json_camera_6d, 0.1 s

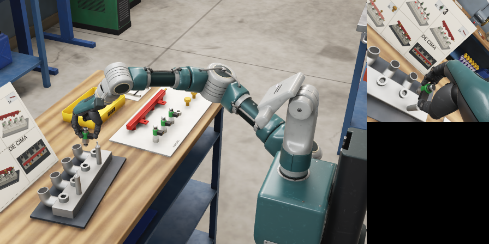R -287 35 1576, -1 84 54, -96 -15 22, 28, tips 16 25 124, 25 65 125, 5 69 126, -10 43 56, -22 42 51. Base. Camera 1053, 1 -84 -54
{"arm": {"position": [-0.287, 0.035, 1.576], "rotation": [-0.270, 0.519, -0.811, -0.963, -0.152, 0.223], "gripper": 0.028, "thumb": [0.016, 0.025, 0.124], "index": [0.025, 0.065, 0.125], "middle": [0.005, 0.069, 0.126], "ring": [-0.010, 0.043, 0.056], "little": [-0.022, 0.042, 0.051]}, "base": [0.000, 0.000, 0.000]}

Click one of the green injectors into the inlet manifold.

{"arm": {"position": [-0.297, 0.073, 1.586], "rotation": [-0.271, 0.518, -0.812, -0.963, -0.157, 0.221], "gripper": 0.013, "thumb": [0.021, 0.064, 0.108], "index": [0.021, 0.045, 0.117], "middle": [0.006, 0.048, 0.116], "ring": [-0.010, 0.042, 0.056], "little": [-0.021, 0.042, 0.051]}, "base": [0.000, 0.000, 0.000]}
